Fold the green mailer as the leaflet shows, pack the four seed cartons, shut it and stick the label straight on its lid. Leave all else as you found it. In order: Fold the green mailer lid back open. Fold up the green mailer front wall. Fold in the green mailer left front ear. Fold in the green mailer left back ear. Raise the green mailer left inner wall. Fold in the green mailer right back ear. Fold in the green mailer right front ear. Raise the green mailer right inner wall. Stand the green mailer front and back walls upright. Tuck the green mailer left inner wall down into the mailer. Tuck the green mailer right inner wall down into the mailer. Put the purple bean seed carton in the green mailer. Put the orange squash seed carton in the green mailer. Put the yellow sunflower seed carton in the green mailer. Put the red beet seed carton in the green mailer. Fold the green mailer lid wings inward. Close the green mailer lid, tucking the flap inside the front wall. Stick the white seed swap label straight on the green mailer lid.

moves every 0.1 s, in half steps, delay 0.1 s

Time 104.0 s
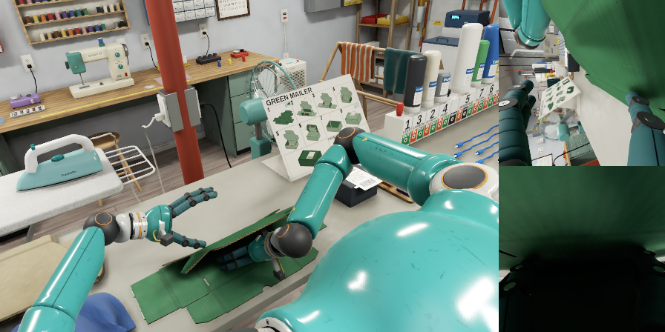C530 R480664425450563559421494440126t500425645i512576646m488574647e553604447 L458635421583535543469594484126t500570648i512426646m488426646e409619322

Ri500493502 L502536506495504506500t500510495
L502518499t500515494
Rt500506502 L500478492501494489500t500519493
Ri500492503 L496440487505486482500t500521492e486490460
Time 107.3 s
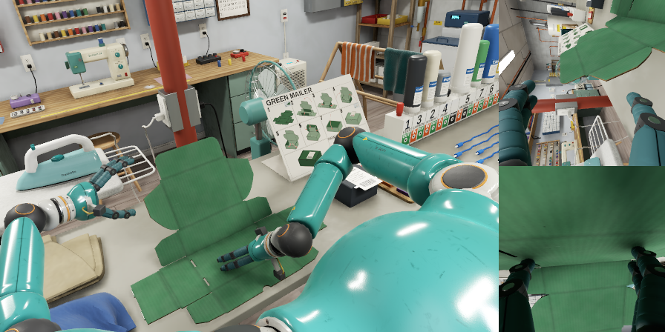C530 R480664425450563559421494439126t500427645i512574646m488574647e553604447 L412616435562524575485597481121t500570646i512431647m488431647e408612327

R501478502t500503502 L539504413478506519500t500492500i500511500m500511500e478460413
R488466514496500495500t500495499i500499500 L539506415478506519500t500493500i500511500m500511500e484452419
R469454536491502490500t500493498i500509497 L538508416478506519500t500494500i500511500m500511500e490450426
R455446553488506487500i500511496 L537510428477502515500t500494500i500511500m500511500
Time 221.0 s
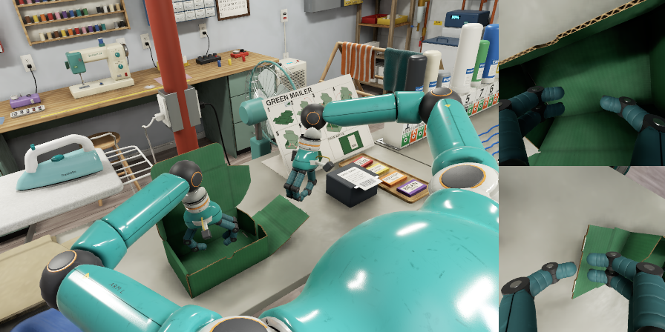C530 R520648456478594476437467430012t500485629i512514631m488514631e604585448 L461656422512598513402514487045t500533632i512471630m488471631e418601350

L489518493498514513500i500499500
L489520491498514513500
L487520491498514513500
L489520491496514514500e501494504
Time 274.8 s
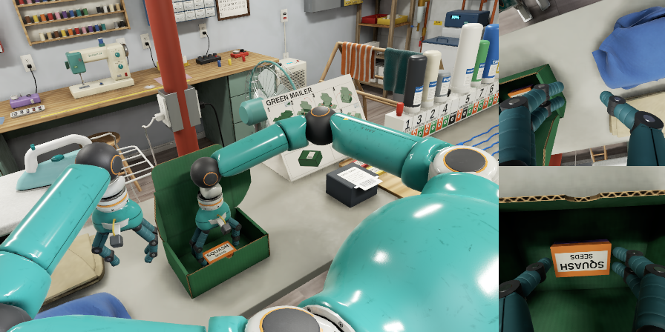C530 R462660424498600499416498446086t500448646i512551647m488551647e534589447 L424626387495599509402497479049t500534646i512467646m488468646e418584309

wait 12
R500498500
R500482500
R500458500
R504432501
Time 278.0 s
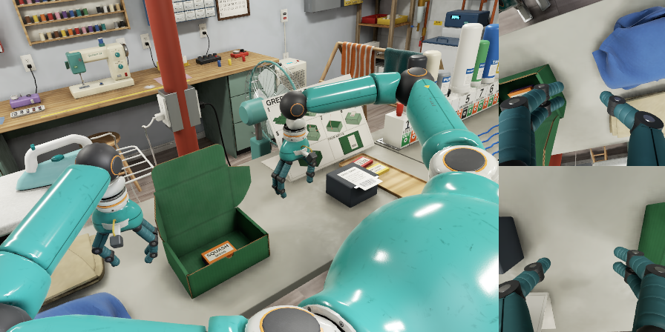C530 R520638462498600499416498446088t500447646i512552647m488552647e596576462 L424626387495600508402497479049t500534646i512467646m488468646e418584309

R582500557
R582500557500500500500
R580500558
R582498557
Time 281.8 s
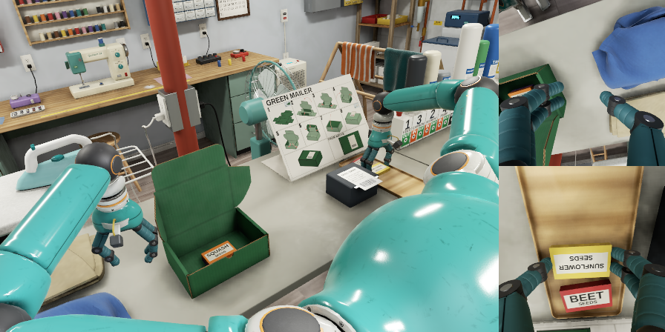C530 R595664516499600499415499448078t500451646i512546647m488546647e627581452 L424626387495599509402497479049t500534646i512467646m488468646e418583309

Rt500510500i500497500m500497500
Ri500495500m500495500
Rt500510500i500493500m500493500
Rt500510499
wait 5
R500498500
R500488500
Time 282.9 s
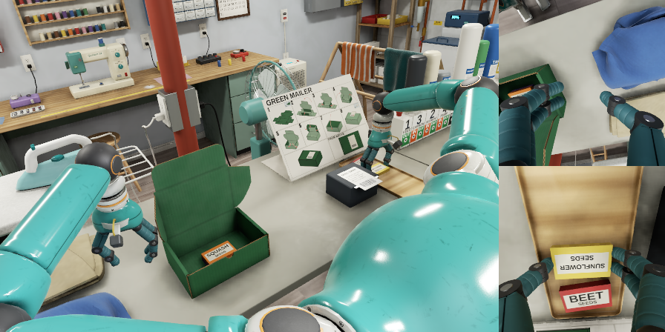C530 R595664516499600499415498448077t500453645i512547647m488547647e627581452 L424626387495599509402497479049t500534646i512467646m488468646e418583309

R500478500
R500472500
R500472500
R502482499
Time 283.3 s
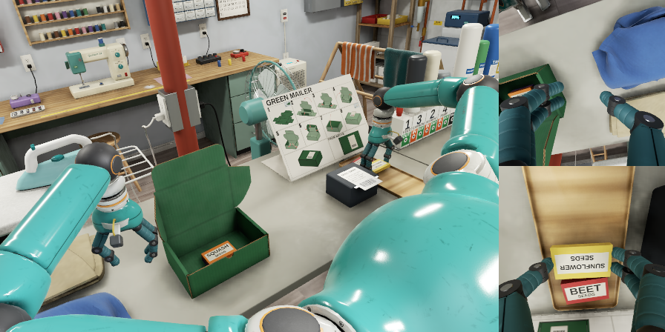C530 R595660516499600499415498448077t500453645i512547647m488547647e628580452 L424626387495599509402497479049t500534646i512467646m488468646e418583309

hold
hold
hold
R495458497
R489418493
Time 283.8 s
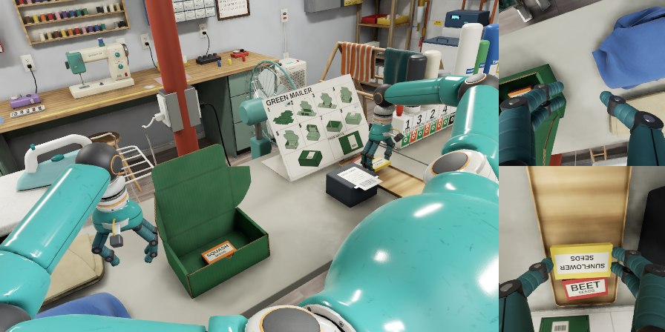C530 R595657515499600498415498448077t500453645i512547647m488547647e628579451 L424626387495599508402497479049t500534646i512467646m488468646e418583309

R473410481
R455426469
R438452460
R427476451
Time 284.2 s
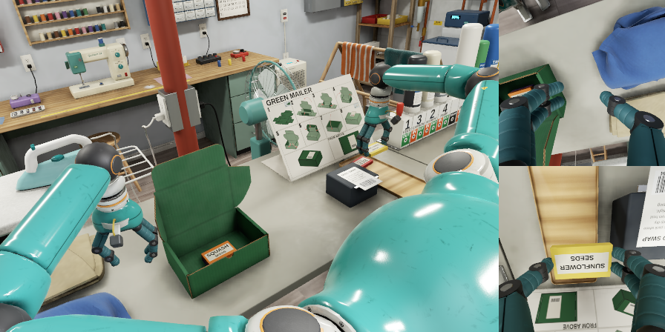C530 R588640511499600499415498448077t500453645i512547647m488547647e630575449 L424626387495599509402497479049t500534646i512467646m488468646e418583309

R421492446
R419498445
R419500445
R419502445
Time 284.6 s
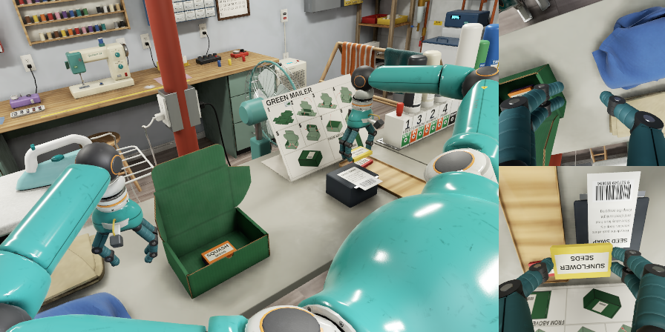C530 R571638499499600499415498448077t500453645i512547647m488547647e629575450 L424626387495599508402497479049t500534646i512467646m488468646e418583309

R419502445e468502520
R419502445500498500500e465500521
R419498445
R420500442
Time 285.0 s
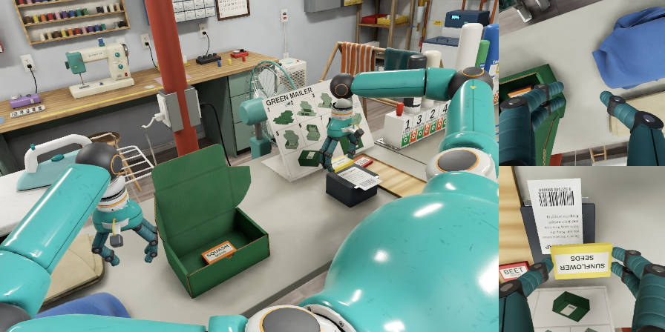C530 R553638486499600500415499447077t500453645i512547647m488547647e623576454 L424626387495599509402497479049t500534646i512467646m488468646e418583309

R419502445
R419502447
R419500445
R418500443e429504521
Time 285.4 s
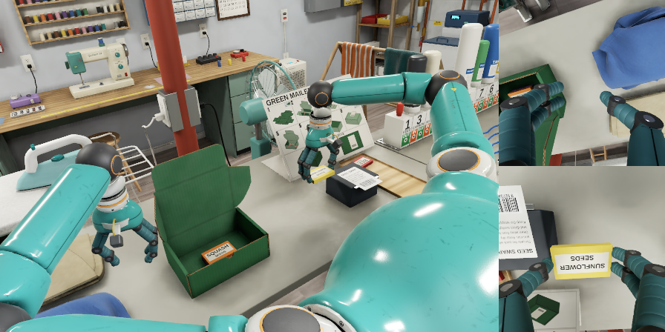C530 R535638474498600499415498447077t500453645i512547647m488547647e612578459 L424626387495599508402497479049t500534646i512467646m488468646e418583309

R419500445e426500518
R419500445
R419500447500498500500
R417500445
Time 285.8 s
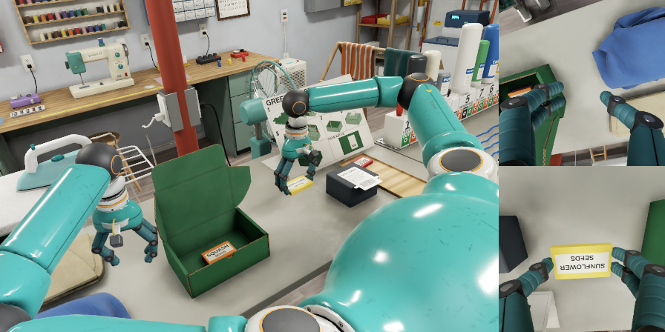C530 R517638461498600499415498447077t500453645i512547647m488547647e596579463 L424626387495599508402496479049t500534646i512467646m488468646e418584309

R419500447
R419502447e415500496
R419500445
R419500445
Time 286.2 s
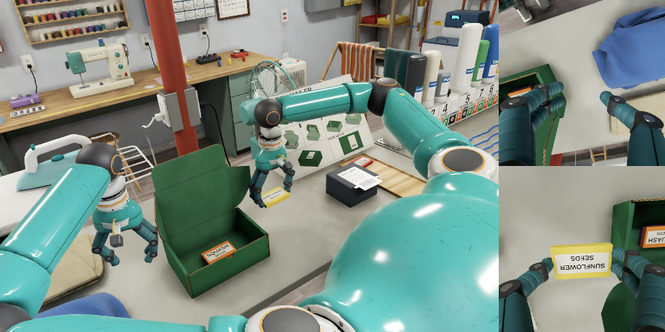C530 R499638449498600499415498447077t500453645i512547647m488547647e576581464 L424626387495599508402496479049t500534646i512467646m488468646e418583309

R419502445
R417500445
R419498445
R419502445e415496461
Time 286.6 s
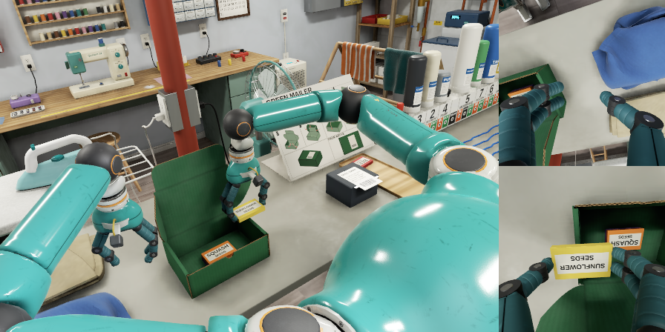C530 R481638437499600499415498447077t500453645i512547647m488547647e556582459 L424626387495599508402497479049t500534646i512467646m488468646e418583309

R422512448
R428528453
R449554467
R470572482
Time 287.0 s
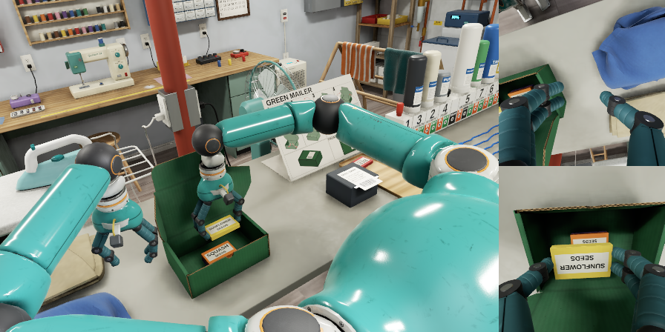C530 R464643425499600499416498447077t500453645i512547647m488547647e538583450 L424626387495599508402497479049t500534646i512467646m488468646e418583309

R488562493
R498542499
R500526500
R500518500
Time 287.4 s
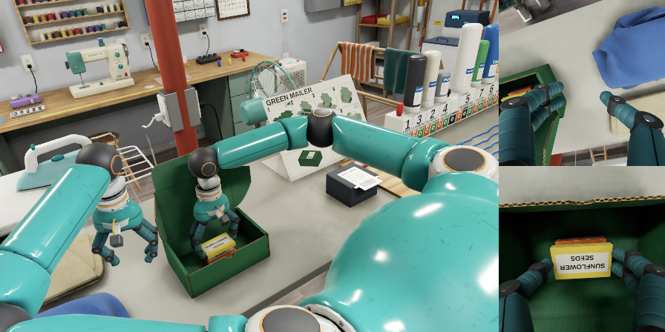C530 R462655424498600499415498447077t500453645i512547647m488547647e534591448 L424626387495599508402497479049t500534646i512467646m488468646e418583309

R500510500
R501504502
hold
hold
Rt500507500i500494500m500494500
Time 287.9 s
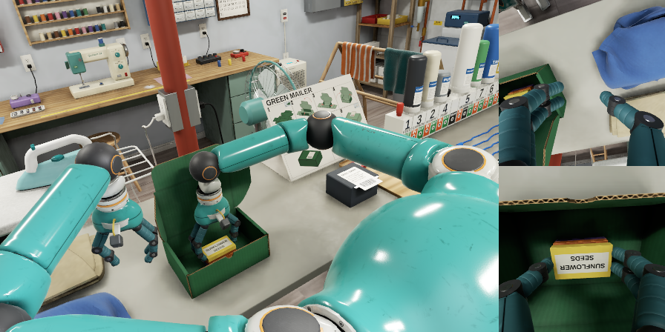C530 R462657424498600499416498447077t500453645i512547647m488547647e534592448 L424626387495599509402497479049t500534646i512467646m488468646e418583309

Rt500502500i500498500m500498500
Rt500499500i500501500m500501500
Rt500498500i500502500m500502500
Rt500497500i500504500m500504500
Rt500496500i500505500m500504500
Rt500495500m500504500
Ri500502500m500502500
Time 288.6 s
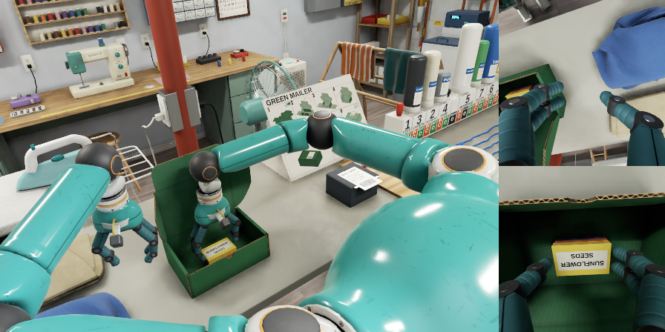C530 R462657424498600499416498447085t500449645i512551647m488551647e534592448 L424626387495599509402497479049t500534646i512467646m488468646e418583309

Rt500498500
hold
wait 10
R500498500
R500482500
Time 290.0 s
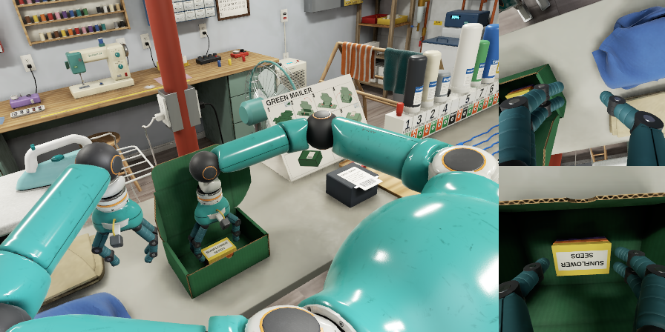C530 R462657424498600499416498447090t500446645i512553647m488552647e534592448 L424626387495599509402497479049t500534646i512467646m488468646e418583309

R502460499t500502500e500474500
R512436505t500501500i500499500e510458505
R527424513
R550434527500498500500
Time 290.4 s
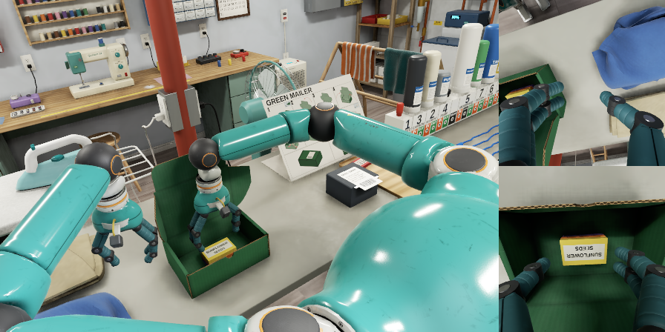C530 R464646425498600499416498447089t500447645i512553647m488552647e536587448 L424626387495599509402497479049t500534646i512467646m488468646e418584309

R570460540
R577480554
R576494561499498498500e580492537
R575500563e582492532
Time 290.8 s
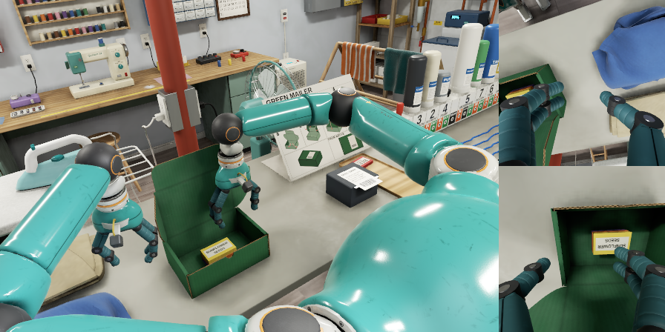C530 R478638435498600499416498446089t500447645i512552647m488552647e549582456 L424626387495599509402497479049t500534646i512467646m488468646e418583309

R576500565
R576502565499498498500
R576498565
R573500564500498500500
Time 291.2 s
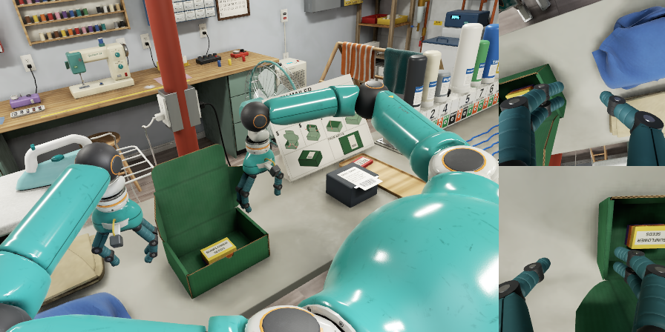C530 R495638449498600499417498444088t500447645i512552647m488552647e568581463 L424626387495599509402497479049t500534646i512467646m488468646e418583309

R573500564500498500500
R576500565e580492501
R576498565500498500500e574490497
R573498564e569494494
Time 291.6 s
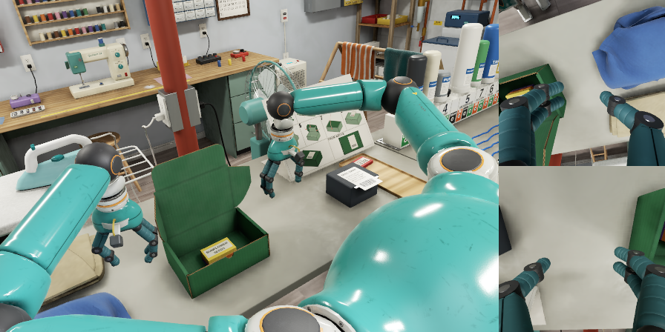C530 R511638464498600499418498443088t500447645i512552647m488552647e586581464 L424626387495599509402497479049t500534646i512467646m488468646e418583309

R573500564500498500500e564496491
R574500566500498500500e561492488
R574500566499498498500
R576498565500498500500
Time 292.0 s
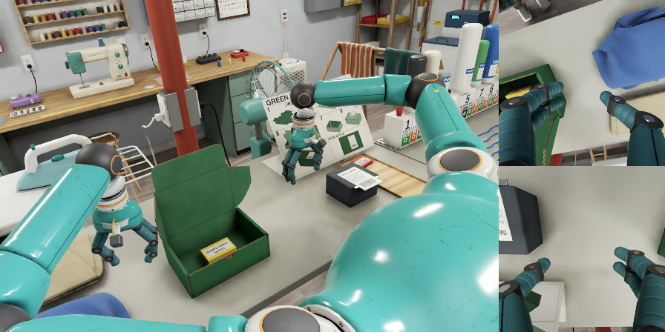C530 R528638478498600499419498442088t500447645i512552647m488552647e601579462 L424626387495599509402497479049t500534646i512467646m488468646e418583309

R573500564500498500500
R574500566
R574500566500498500500
R576498565
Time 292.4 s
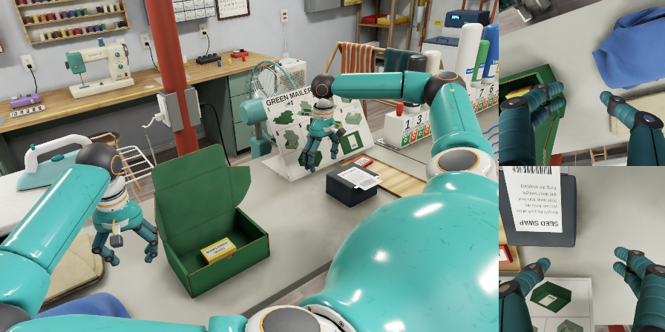C530 R544638493498600498419498441088t500447645i512552647m488552647e611579459 L424626387495599509402497479049t500534646i512467646m488468646e418583309

R573498564502498499500
R574500566502498499500
R574500568502498499500
R574500568500498500500
